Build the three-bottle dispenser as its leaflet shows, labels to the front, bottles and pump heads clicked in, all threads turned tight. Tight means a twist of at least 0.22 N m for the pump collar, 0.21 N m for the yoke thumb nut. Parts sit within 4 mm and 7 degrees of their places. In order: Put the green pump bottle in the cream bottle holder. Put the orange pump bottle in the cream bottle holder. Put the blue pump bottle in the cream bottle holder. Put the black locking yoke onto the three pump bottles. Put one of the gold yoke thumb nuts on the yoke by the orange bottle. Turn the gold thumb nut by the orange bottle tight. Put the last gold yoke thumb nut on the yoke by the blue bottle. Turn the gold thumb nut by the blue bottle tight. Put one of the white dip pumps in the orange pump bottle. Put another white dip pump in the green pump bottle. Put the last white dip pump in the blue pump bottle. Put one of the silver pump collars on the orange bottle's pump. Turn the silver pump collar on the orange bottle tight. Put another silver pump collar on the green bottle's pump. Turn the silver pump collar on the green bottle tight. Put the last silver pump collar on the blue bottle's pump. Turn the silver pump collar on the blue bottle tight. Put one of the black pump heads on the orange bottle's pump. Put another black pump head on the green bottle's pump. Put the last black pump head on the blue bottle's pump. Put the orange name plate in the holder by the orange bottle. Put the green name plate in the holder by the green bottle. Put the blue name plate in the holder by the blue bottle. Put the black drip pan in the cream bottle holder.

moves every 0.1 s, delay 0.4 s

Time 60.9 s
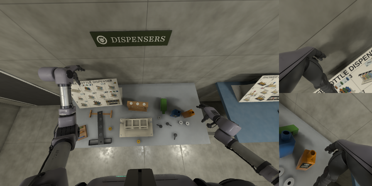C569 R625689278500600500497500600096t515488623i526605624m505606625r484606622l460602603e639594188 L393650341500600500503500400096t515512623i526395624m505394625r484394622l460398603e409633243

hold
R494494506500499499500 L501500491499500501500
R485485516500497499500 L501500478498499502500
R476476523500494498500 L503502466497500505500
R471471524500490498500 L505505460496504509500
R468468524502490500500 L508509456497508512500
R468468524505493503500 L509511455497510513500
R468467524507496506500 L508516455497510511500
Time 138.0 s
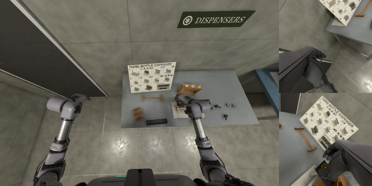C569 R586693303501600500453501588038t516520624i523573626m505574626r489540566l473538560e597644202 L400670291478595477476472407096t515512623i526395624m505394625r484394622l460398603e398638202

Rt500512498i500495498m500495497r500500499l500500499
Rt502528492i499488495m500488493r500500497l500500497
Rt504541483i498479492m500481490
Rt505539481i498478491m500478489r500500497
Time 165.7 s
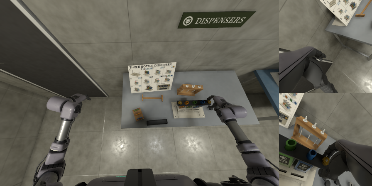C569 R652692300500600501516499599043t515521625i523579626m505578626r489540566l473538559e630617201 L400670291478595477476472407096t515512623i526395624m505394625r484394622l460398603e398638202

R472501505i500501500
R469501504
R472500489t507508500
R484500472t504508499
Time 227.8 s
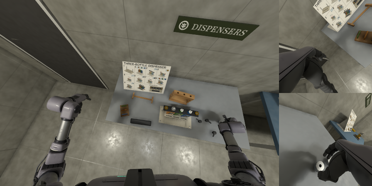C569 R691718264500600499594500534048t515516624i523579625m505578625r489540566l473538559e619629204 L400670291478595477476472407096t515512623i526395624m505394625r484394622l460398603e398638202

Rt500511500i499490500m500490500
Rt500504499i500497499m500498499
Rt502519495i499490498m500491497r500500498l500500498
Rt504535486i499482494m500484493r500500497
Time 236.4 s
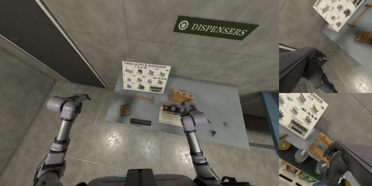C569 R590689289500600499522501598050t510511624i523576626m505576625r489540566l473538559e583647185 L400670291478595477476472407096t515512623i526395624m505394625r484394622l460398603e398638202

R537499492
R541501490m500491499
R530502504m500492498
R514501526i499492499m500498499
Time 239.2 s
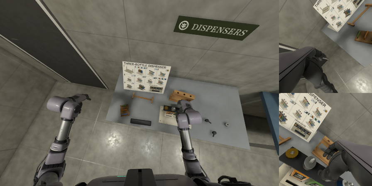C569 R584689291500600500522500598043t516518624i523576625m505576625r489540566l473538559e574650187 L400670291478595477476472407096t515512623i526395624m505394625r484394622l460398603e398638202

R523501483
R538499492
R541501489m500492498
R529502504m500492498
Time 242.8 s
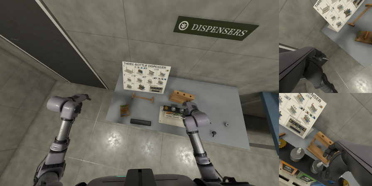C569 R594690289500600500522500598044t513517624i523576625m505575625r489540566l473538559e588645183 L400670291478595477476472407096t515512623i526395624m505394625r484394622l460398603e398638202

R513501484500469500500t499501500i500499500m500498500
R508500490500478501500t497500500i500496500m500495500
R504500495500490501500i499492500m500492500
R500501498i499490500m500490500
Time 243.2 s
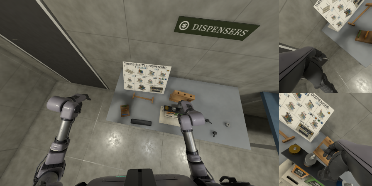C569 R586690289500600500509500600044t517517625i523576625m505576626r489540566l473538559e582647184 L400670291478595477476472407096t515512623i526395624m505394625r484394622l460398603e398638202

Ri499489500m500494500
Rt500504500i500500499m500498499
Rt501518497i500495498m500492496r500500499l500500499
Rt503534490i499487495m500485493r500500497l500500497
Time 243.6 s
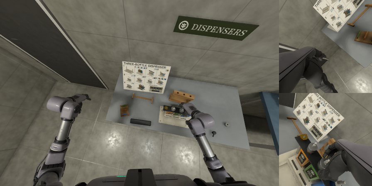C569 R589690285500600500479500598039t515518624i523573625m505571626r489540566l473538559e602637181 L400670291479595477476472407096t515512623i526395624m505394625r484394622l460398603e398638202

Rt505543480i498478492m500478489
Rt505540481m500477489r500500497
Rt505541480i498475491m500474488r500500497l500500498
Rl500500498
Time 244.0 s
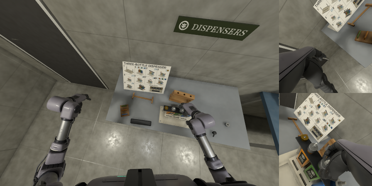C569 R589690285500600500478500598030t515523624i522568625m505568626r489540565l473538559e603637181 L400670291478595477476472407096t515512623i526395624m505394625r484394622l460398603e398638202

Rr500500497l500500498
Rr500501497l500501498
hold
Rr500501498l500501498
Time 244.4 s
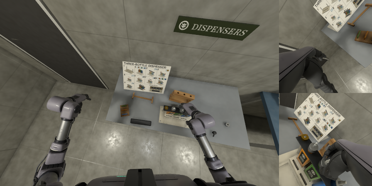C569 R589690285500600500478500598024t516528623i522567625m505568625r489540562l473538556e603637180 L400670291478595477476472407096t515512623i526395624m505394625r484394622l460398603e398638202

R501500500500506499500
R501500500500512499500
R501500500500516500500t504541480r500501499l500501499
R502500500499517500500
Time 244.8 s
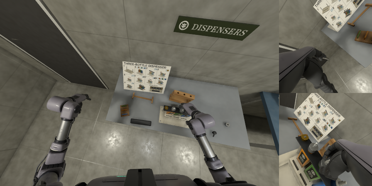C569 R589690285499600500479500598024t516527624i522566625m505567625r488541558l473539553e603637180 L400670291478595477476472407096t515512623i526395624m505394625r484394622l460398603e398638202

R503500500499517499500
R503500499500516499500
R503500499500513499500t510541480i498479491r500501499
R504500499499509499500
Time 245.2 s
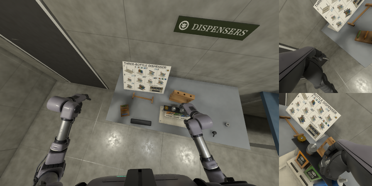C569 R589690285500600501490499599024t514527624i522565625m505567626r488541557l473539552e596640179 L400670291478595477476472407096t515512623i526395624m505394625r484394622l460398603e398638202

R504500499499507499500t512540481i498480492
R504500499500507499500
R503500498500507499500
R503500498499507500500t513541480
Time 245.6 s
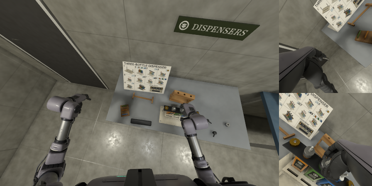C569 R588690285499600501514499599024t510527623i522565625m505568626r488543556l472540551e586644179 L400670291478595477476472407096t515512623i526395624m505394625r484394622l460398603e398638202

R502500500500498500500
hold
hold
hold
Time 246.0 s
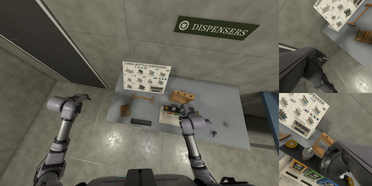C569 R588690285500600501523499597024t510527623i522564624m505568626r488543555l472540551e582646180 L400670291478595477476472407096t515512623i526395624m505394625r484394622l460398603e398638202

hold
R501500500500500500500
hold
Rt512541480
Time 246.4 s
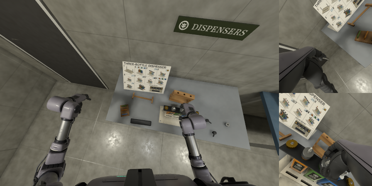C569 R588690286499600501520499598024t513526624i522564624m505567626r488543555l472540551e583645180 L400670291478595477476472407096t515512623i526395624m505394625r484394622l460398603e398638202

hold
Rt507526491i499488496m500484493
Rt499505499i500498499m500497499
Rt498500500i500501500m500501500
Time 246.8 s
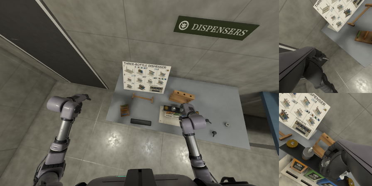C569 R588690286499600501519499598024t513526624i522564624m505567626r488543555l472540551e583645180 L400670291478595477476472407096t515512623i526395624m505394625r484394622l460398603e398638202

Rt498500500i500501500
Rt499500500i500501500m500501500
Ri500501500
Rt500497499i500504500m500504500
Rt501493499i501509500m500507499r500498504l500499503
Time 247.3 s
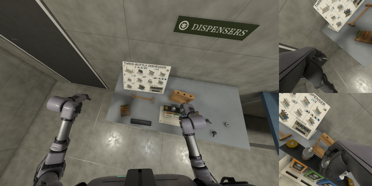C569 R588690286499600501520499598028t514524624i522565625m505569626r488543555l472540551e583645180 L400670291478595477476472407096t515512623i526395624m505394625r484394622l460398603e398638202

Rt502492500i501510501r500497506l501498505
Rt501496501i501506501m500503500r500498507l501498506
R500496500t501499501m500502500r500499506l500499505
R500486499500501500500t500499500i500502500m500503500r500500505
R503474500
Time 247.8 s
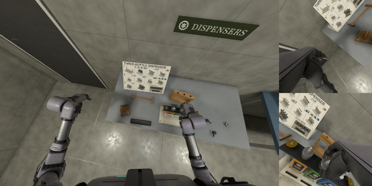C569 R588690286500600501520499598039t514519623i523572625m505574625r488542557l473539553e583645180 L400670291478595477476472407096t515512623i526395624m505394625r484394622l460398603e398638202

R511465501499499500500l500500501
R523467502499498500500
R537483503500496499500
R547498504500495500500
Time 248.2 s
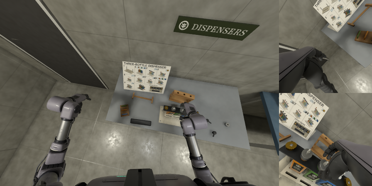C569 R589686285499600501521499598046t515516624i523577626m505578625r489540565l473538559e584645180 L400670291478595477476472407096t515512623i526395624m505394625r484394622l460398603e398638202

R553510505500495500500
R555517506500495500500
R553523505500495500500
R552528505500495500500
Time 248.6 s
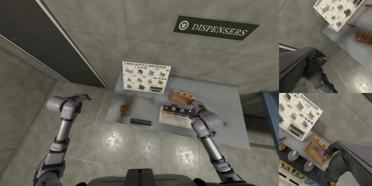C569 R598676286500600501518499598048t515515624i523578626m505579625r489541566l473538559e609632181 L400670291478595477476472407096t515512623i526395624m505394625r484394622l460398603e398638202

R550532504500495500500
R546535504500495499500
R546538504500496499500
R545540504500496499500
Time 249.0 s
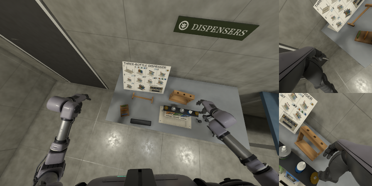C569 R624684288500600500509500600048t515515624i523578626m505579625r489541566l473538559e633607188 L400670291479595477476472407096t515512623i526395624m505394625r484394622l460398603e398638202

R541539504500496499500
R536539504500496499500
R521532502
R508523501
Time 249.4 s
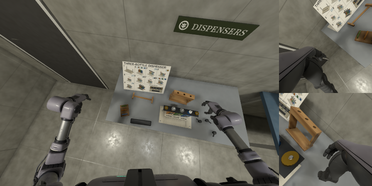C569 R644700290500600500503500600048t515515624i523578626m505579625r489541566l473538559e630615193 L400670291478595477476472407096t515512623i526395624m505394625r484394622l460398603e398638202

R502513499
hold
hold
R500500500
